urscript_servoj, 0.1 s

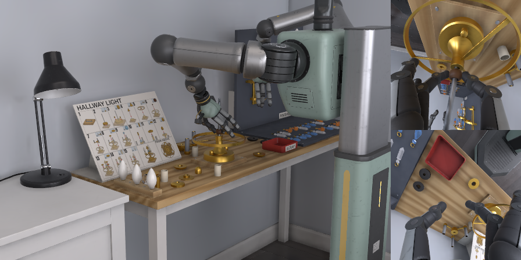R joints 131 46 -131 116 -70 20 20, 483 -276 214, 0 -1 -100, -68 73 0, 37, tips 0 -28 145, 23 103 129, 0 27 146, -23 102 129. L joints 98 30 -110 103 -43 15 -7, 505 -22 135, -6 -52 -85, 99 7 -11, 21, tips 0 19 145, 23 -78 145, 0 -19 147, -23 -79 145. Torso joints 694. Base. Camera -854 1641 630, 65 -73 -23, -75 -66 0
servoj([2.2793, 0.8025, -2.2821, 2.0202, -1.2216, 0.3456, 0.3550]) # right
rq_move(180) # right
set_thumb([0.000, -0.028, 0.145]) # right
set_index([0.023, 0.103, 0.129]) # right
set_middle([0.000, 0.027, 0.146]) # right
set_ring([-0.023, 0.102, 0.129]) # right
servoj([1.7085, 0.5194, -1.9154, 1.7988, -0.7528, 0.2564, -0.1266]) # left
rq_move(213) # left
set_thumb([0.000, 0.019, 0.145]) # left
set_index([0.023, -0.078, 0.145]) # left
set_middle([0.000, -0.019, 0.147]) # left
set_ring([-0.023, -0.079, 0.145]) # left
set_torso([0.694])
set_base([0.000, 0.000, 0.0000])

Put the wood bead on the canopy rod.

set_index([0.023, 0.102, 0.129]) # right
set_middle([0.000, 0.026, 0.146]) # right
servoj([1.6943, 0.5183, -1.9212, 1.7933, -0.7451, 0.2457, -0.1368]) # left
rq_move(243) # left
set_thumb([0.000, 0.010, 0.142]) # left
set_middle([0.000, -0.004, 0.141]) # left
set_ring([-0.023, -0.080, 0.145]) # left
set_base([0.000, 0.000, 0.0001])
